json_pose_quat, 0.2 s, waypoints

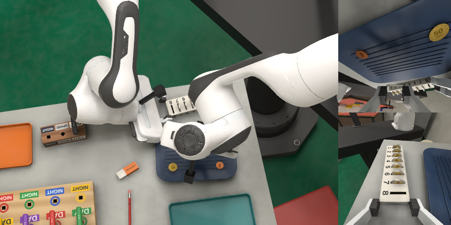R 539 24 22, -76 38 -53, 44 90 0, 49. L 544 182 66, -32 -20 -93, 52 -85 0, 25. Camera 938 588 1465, -25 -34 -90, -75 66 -4
{"right": {"position": [0.539, 0.024, 0.022], "rotation": [0.473, -0.197, -0.851, -0.112], "gripper": 0.049}, "left": {"position": [0.544, 0.182, 0.066], "rotation": [0.052, 0.945, 0.267, -0.183], "gripper": 0.025}}

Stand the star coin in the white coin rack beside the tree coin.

{"right": {"position": [0.539, 0.024, 0.021], "rotation": [0.472, -0.197, -0.852, -0.112], "gripper": 0.041}, "left": {"position": [0.513, 0.167, 0.066], "rotation": [0.014, 0.983, 0.171, -0.070], "gripper": 0.020}}
